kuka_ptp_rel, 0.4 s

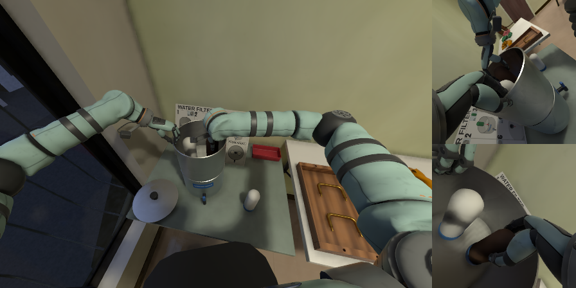R joints 77 42 -72 106 76 -99 115, 507 -63 296, -1 0 -100, 100 -4 -1, 45, tips 14 12 104, 18 70 105, 3 70 105. L joints 70 49 -58 84 133 -73 -31, 511 87 328, 0 -14 -99, -1 99 -14, 0, tips 13 -35 104, 17 -44 105, 4 -44 106. Torso joints 318. Base. Camera 105 -12 727, 67 -11 -73, -16 -99 1

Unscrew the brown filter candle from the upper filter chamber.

R: PTP_REL {A1 -5.57, A2 6.43, A3 6.11, A4 -4.93, A5 10.48, A6 31.63, A7 -69.82}
R: GRIP(30.9)
R: SET_thumb({thumb_x -2.9, thumb_y -18.7, thumb_z 7.6})
R: SET_index({index_x 0.3, index_y 11.5, index_z 2.9})
R: SET_middle({middle_x 0.2, middle_y 4.8, middle_z 2.2})
L: PTP_REL {A1 -0.01, A2 -0.06, A3 0.01, A4 -0.20, A5 0.09, A6 -0.09, A7 -0.13}
